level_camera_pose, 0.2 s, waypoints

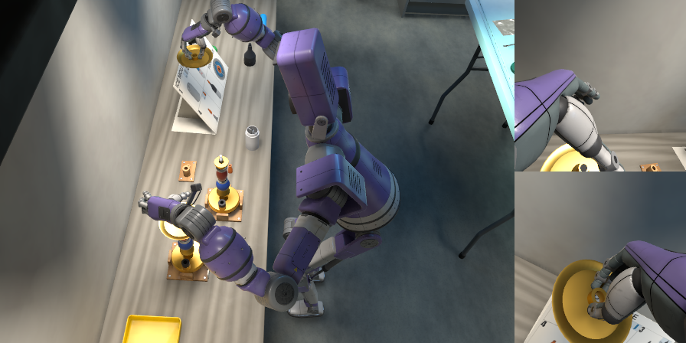R -207 1132 1352, 0 100 0, -99 0 15, 19, tips 15 29 124, 24 62 125, 6 64 125, -10 43 56. L -238 1119 734, -3 64 77, 100 0 4, 96, tips 15 12 123, 21 -106 124, 4 -106 125, -13 -107 122. Base. Camera 1522, 1 81 59, 100 -2 0
R448783588500600500401500515019t500500500i500500500m500500500r500500500 L440780434497564577600500504096t500500500i500500500m500500500r500500500 B500500500

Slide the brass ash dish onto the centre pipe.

R448783588500600500401500515005t502519494i498491497m500490496 L440780433 B496507500
